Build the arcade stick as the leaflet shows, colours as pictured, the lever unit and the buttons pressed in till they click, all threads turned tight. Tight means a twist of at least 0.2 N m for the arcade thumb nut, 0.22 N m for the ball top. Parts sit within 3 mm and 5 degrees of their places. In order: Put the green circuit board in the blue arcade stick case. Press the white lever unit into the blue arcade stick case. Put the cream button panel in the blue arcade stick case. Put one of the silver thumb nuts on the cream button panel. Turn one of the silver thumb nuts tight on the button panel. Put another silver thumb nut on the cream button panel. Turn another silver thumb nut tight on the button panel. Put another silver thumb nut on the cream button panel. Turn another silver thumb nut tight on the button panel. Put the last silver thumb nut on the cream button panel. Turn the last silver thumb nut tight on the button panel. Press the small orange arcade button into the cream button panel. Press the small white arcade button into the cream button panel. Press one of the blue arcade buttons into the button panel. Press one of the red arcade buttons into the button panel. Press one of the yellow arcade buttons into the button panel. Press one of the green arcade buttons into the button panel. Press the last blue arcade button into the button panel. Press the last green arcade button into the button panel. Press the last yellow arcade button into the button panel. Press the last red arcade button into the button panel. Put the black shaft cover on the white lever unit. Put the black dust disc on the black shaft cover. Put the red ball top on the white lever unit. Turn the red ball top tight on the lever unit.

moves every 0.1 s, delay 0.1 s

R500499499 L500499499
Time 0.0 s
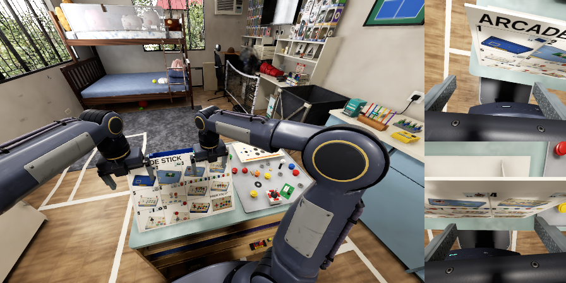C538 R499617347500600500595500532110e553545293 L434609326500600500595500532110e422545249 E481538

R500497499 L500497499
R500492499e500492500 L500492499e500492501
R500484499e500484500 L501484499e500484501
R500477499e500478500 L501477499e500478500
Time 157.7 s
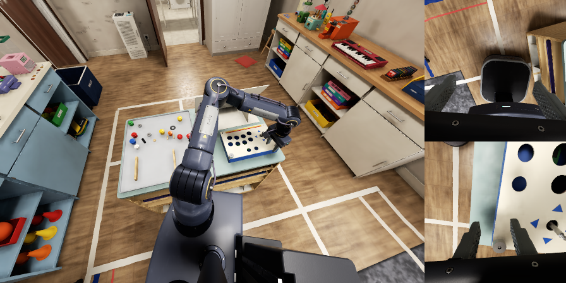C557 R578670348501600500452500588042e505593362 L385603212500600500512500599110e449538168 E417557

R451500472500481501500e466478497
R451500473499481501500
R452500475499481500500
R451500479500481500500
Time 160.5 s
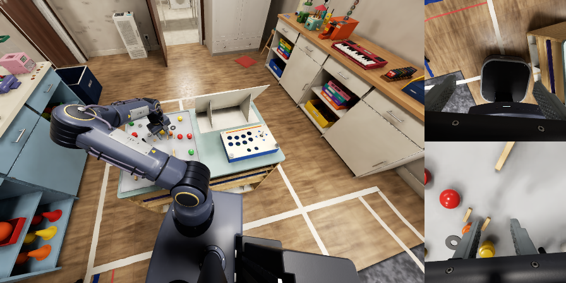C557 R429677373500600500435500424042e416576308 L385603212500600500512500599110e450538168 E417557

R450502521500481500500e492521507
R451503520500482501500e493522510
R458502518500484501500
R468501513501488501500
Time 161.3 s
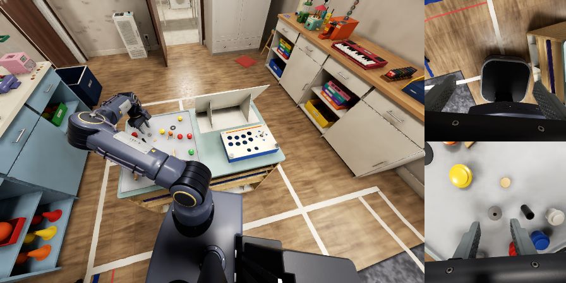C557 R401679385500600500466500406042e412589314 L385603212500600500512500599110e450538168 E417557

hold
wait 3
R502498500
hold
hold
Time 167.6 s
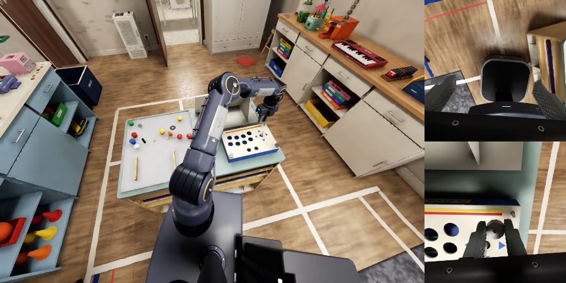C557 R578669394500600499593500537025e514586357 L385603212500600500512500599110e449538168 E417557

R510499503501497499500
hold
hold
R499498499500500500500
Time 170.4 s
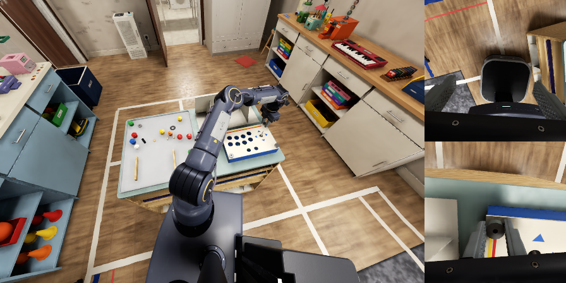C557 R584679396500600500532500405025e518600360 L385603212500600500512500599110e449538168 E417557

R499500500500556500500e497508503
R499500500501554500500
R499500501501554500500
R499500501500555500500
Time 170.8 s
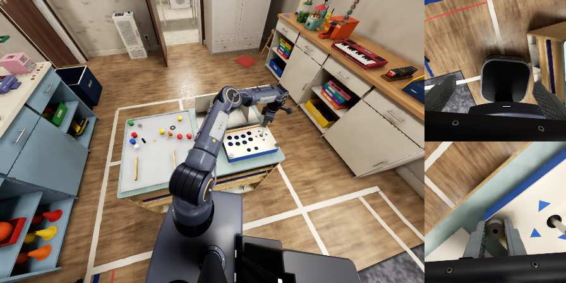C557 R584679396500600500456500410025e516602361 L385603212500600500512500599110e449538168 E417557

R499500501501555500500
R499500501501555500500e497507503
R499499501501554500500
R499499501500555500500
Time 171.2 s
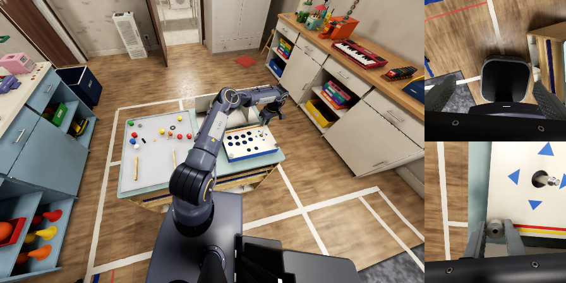C557 R584679396500600500405500468025e516604362 L385603212500600500512500599110e449538168 E417557

R499499501501555500500
R499499501501554500500
R500499501501554500500
R500499501500552500510e498506501
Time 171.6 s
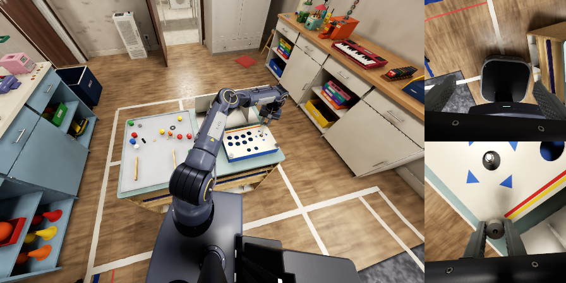C557 R584679396500600500410500544025e515605362 L385603212500600500512500599110e449538168 E417557

R500499501500534500509
R500499501501515500500
hold
hold
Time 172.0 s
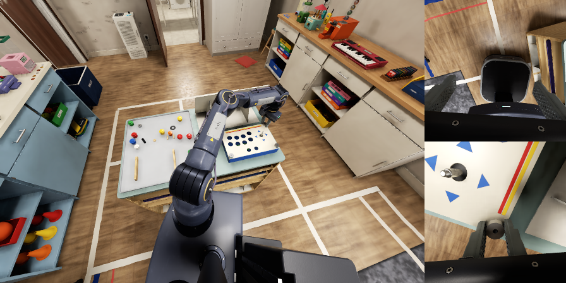C557 R584679396500600500435500576028e515607362 L385603212500600500512500599110e449538168 E417557

hold
hold
hold
hold
hold
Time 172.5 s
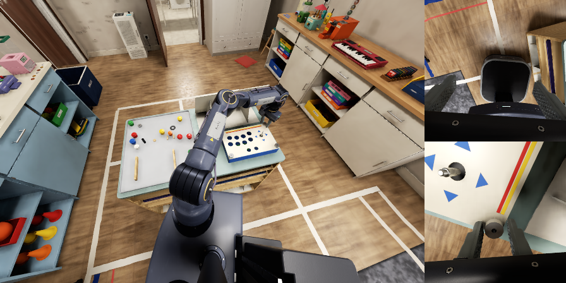C557 R584679396500600500435500576034e515606362 L385603212500600500512500599110e449538168 E417557

hold
R499500499
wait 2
R500499499
hold
R500499499500496500500
R500499499500478500500
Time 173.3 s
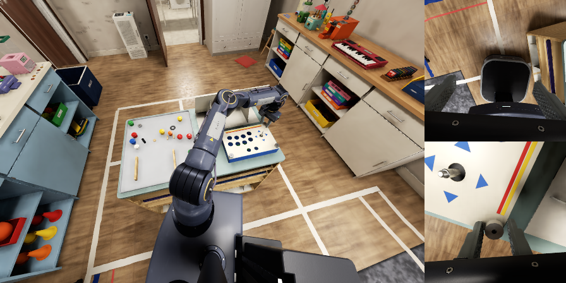C557 R583680396500600500435500576034e514606362 L385603212500600500512500599110e449538168 E417557

R500499499500457500500
R500499499500446500500
R500499499500442500500e501498499
R500499499500442500500
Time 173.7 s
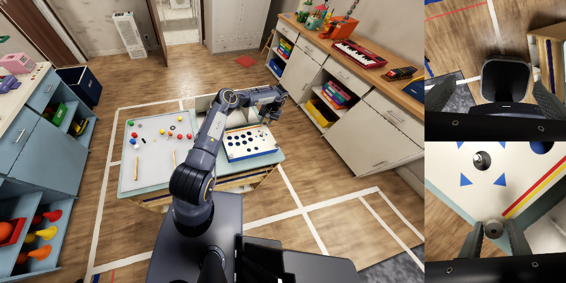C557 R583679396500600500406500535034e515605362 L385603212500600500512500599110e449538168 E417557

R500499499500442500500
R500499499500442500500
R500499500500442500500e501498499
R500499499500442500500
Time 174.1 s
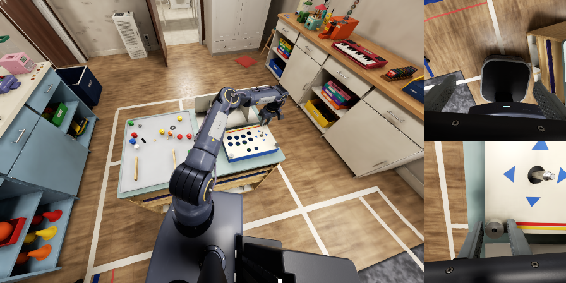C557 R584679396500600500410500455034e516603361 L385603212500600500512500599110e449538168 E417557

R500500499500443500500
R500499499500444500500
R500499499500443500500
R500499499500443500500e503497499
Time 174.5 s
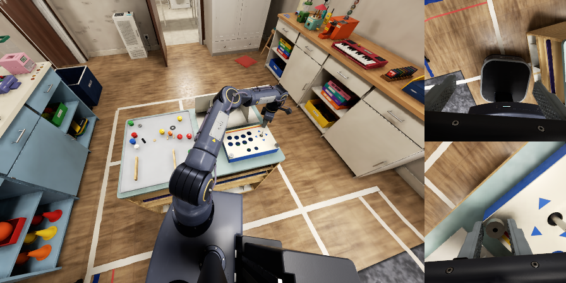C557 R583679396500600500472500404034e516601361 L385603212500600500512500599110e449538168 E417557

R500499499500443500500
R500499499500444500500
R500499499500443500500
R500499499500443500500e503498499
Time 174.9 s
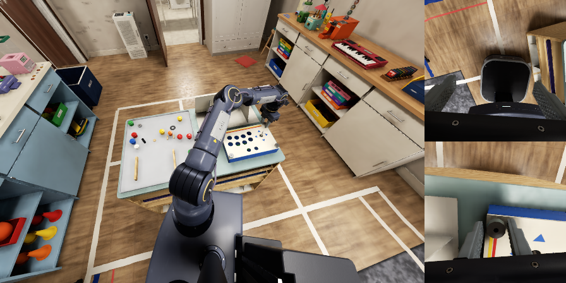C557 R584679396500600500551500414034e517599360 L385603212500600500512500599110e449538168 E417557

R500499500500443500500
R500499500500443500500
R500499499500443500500
R500499499500443500500
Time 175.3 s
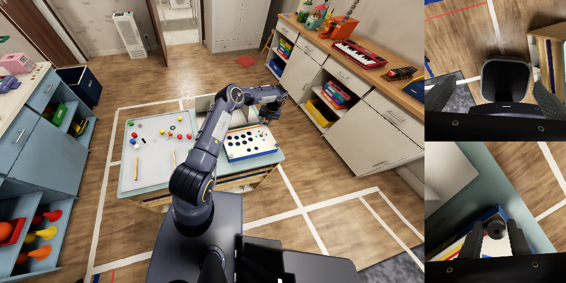C557 R584680396500600500598500479034e518598359 L385603212500600500512500599110e449538168 E417557

R500499499500442500500
R500499499500443500500
R500499499500444500500e502498498
R500499499500443500500
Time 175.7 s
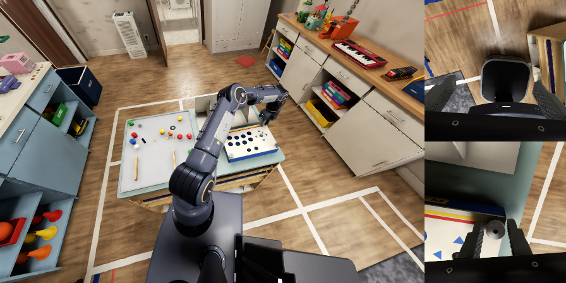C557 R584679396500600500582500557034e521595357 L385603212500600500512500599110e449538168 E417557

R500499499500443500500
R500499499500442500500
R500499499500446500466
R499499500501465500500
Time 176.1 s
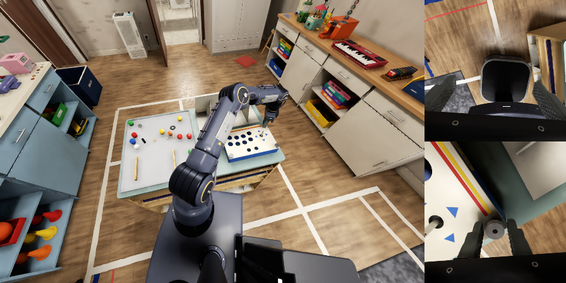C557 R584679396500600500514500599034e522593356 L385603212500600500512500599110e449538168 E417557

R500499500501485500500
R500499499
hold
hold
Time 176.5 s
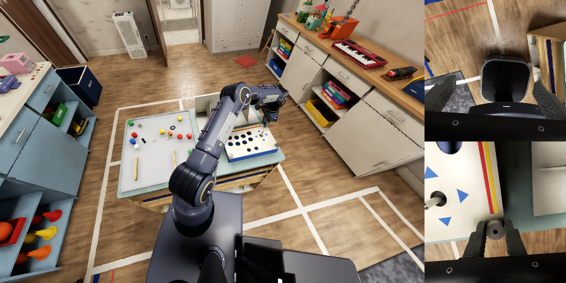C557 R584679396500600500482500598024e523592355 L385603212500600500512500599110e449538168 E417557

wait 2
R500499500500508500500
R500499500500518500500
R500499500500534500500
R500499499500547500500
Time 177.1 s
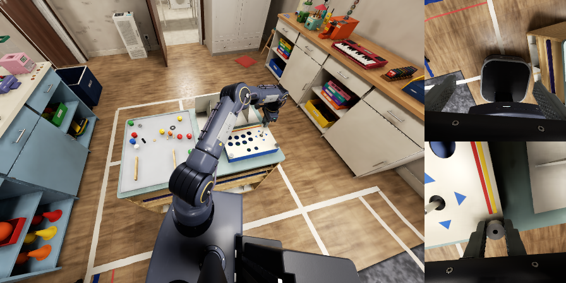C557 R583679396500600500493500600024e523593355 L385603212500600500512500599110e449538168 E417557

R500499499500554500500e493506505
R500499499500557500500
R500499499500557500500
R500499499500556500500
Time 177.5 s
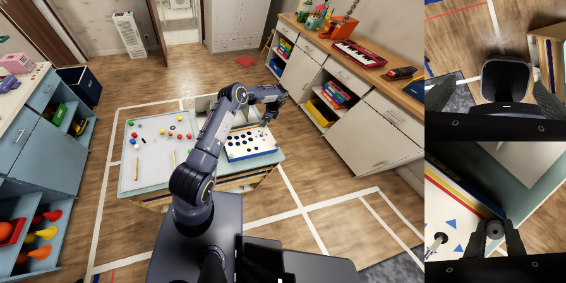C557 R584679396500600500561500579024e521595357 L385603212500600500512500599110e449538168 E417557

R499499498500555500500
R499499498500556500500
R499499498500556500500
R499499498500556501500e495508504
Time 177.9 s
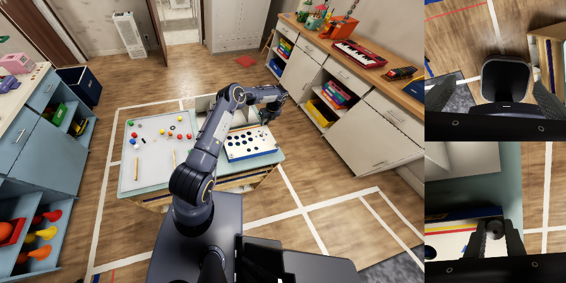C557 R584679396500600500599500511024e519596358 L385603212500600500512500599110e449538168 E417557

R499499498500556501500
R498499498499556500500
R499499499500555500500
R499499499500555500500
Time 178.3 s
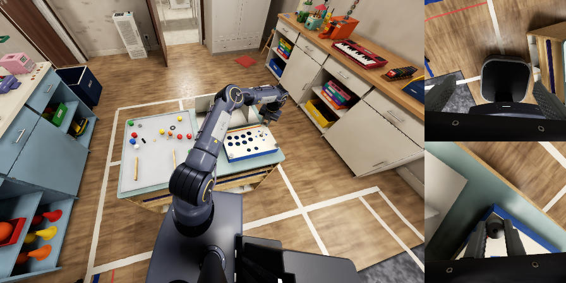C557 R584679396500600500577500436023e517599359 L385603212500600500512500599110e449538168 E417557

R499499499500556501500
R499499499500556501500
R499499499500555500500e495507503
R499499499500555500500
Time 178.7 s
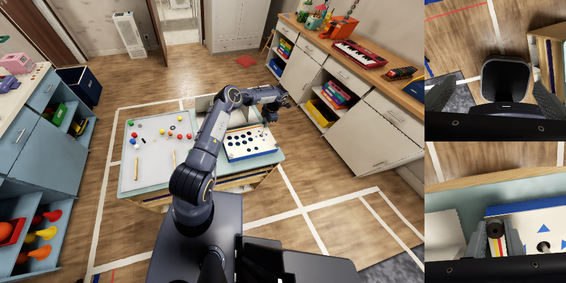C557 R584679395500600500508500400023e517600360 L385603212500600500512500599110e449538168 E417557

R499499499500557501500
R499499499500556500500
R499499499500555500500
R499499499500556500500e497506502
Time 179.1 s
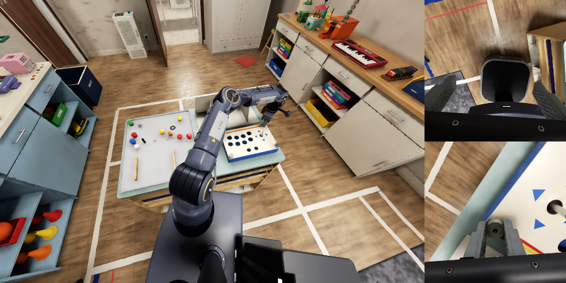C557 R584679396500600500435500424023e516602361 L385603212500600500512500599110e449538168 E417557

R499499499500555500500
R499498499500556500500
R499498499500556500500
R499498499500556500500e497507502
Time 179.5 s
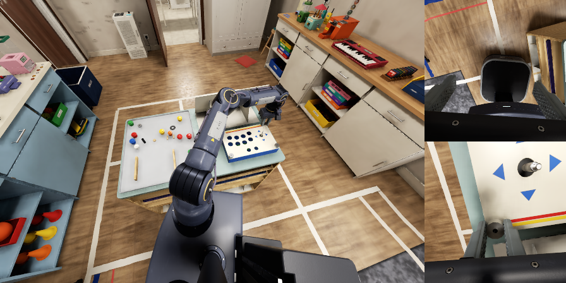C557 R584679395500600500400500494023e515604362 L385603212500600500512500599110e449538168 E417557

R499498499500555500500
R499498499500553500511
R499498499500534500500
R499498499500516500500
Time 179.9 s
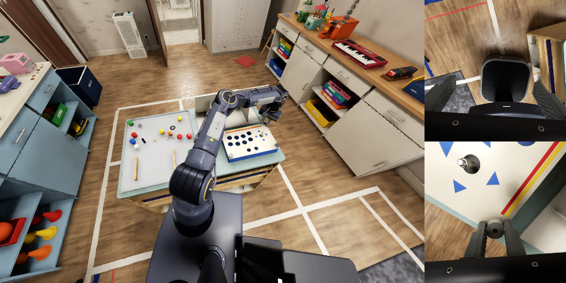C557 R584679395500600500425500566023e514606362 L385603212500600500512500599110e449538168 E417557

hold
hold
hold
hold
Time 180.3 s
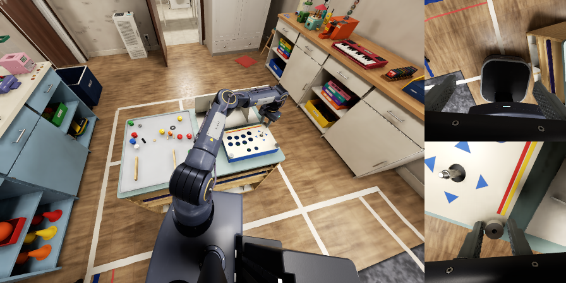C557 R584679396500600500435500576034e514606362 L385603212500600500512500599110e449538168 E417557

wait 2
R500499499500477500500
R500499499500454500500
R500499500501444500500e501496499
R500500499500444500500
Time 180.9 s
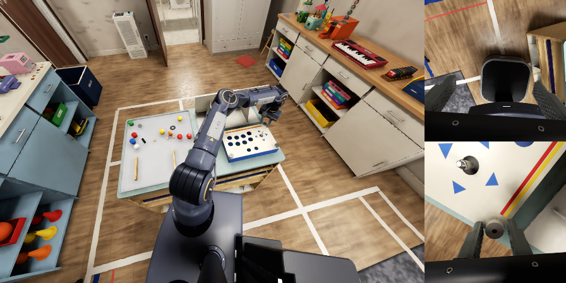C557 R584679396500600500415500552034e515605362 L385603212500600500512500599110e449538168 E417557

R500500499500443500500
R500499499500443500500e502497499
R500498499500442500500
R499499500500444500500
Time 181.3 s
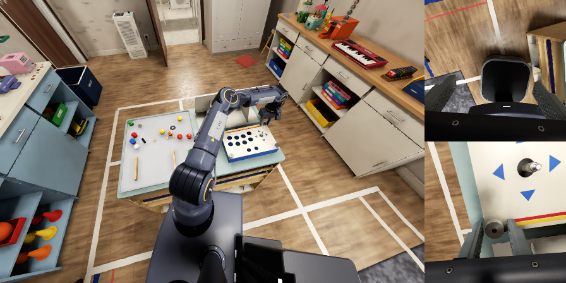C557 R584679396500600500404500473034e515604362 L385603212500600500512500599110e449538168 E417557

R500499499500443500500
R500499499500442501500e501498498
R500499499500443500500
R500499500500443500500
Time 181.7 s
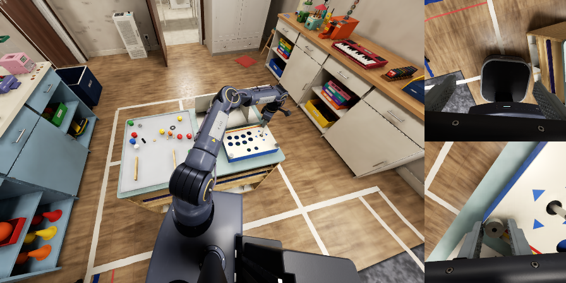C557 R583679396500600500453500412034e516602361 L385603212500600500512500599110e449538168 E417557

R500499499500443500500
R500499499500443500500
R500499499500442500500
R500499499500442500500e502498499
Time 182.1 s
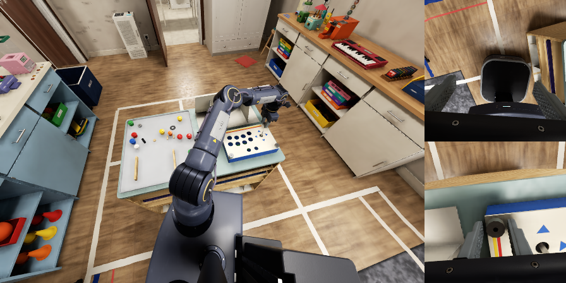C557 R583679396500600500532500405034e517600360 L385603212500600500512500599110e449538168 E417557

R500499499500443500500
R500500499500443500500
R500499499500443500500
R500498499500444500500
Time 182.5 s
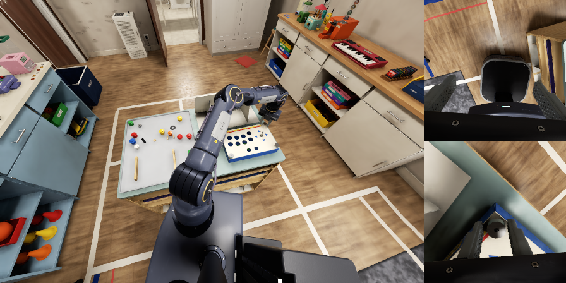C557 R584680396500600500592500460034e518598359 L385603212500600500512500599110e449538168 E417557

R500499500500443500500
R500500500500442500500
R500499499500442500500e502497498
R500499499500443500500
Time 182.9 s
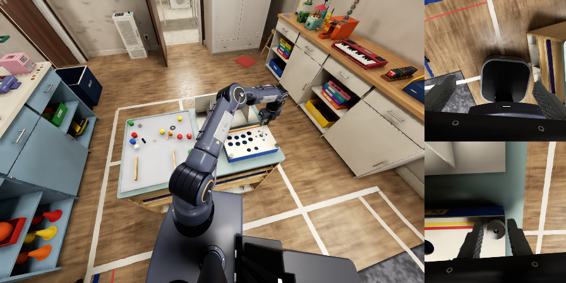C557 R584680396500600500592500539034e520596358 L385603212500600500512500599110e449538168 E417557

R499499499500443500500
R500499499500443500500
R500499499500442500500
R500499499501446500466
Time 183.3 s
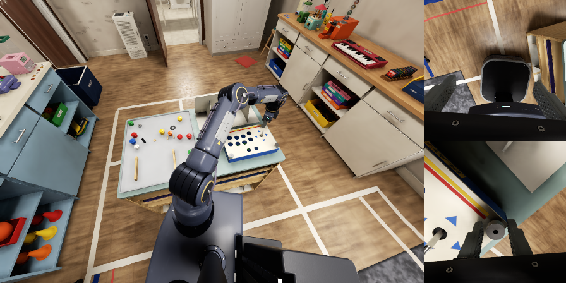C557 R583679396500600500535500594034e521594356 L385603212500600500512500599110e449538168 E417557

R500499499501464500500
R500499499500485500500
hold
hold
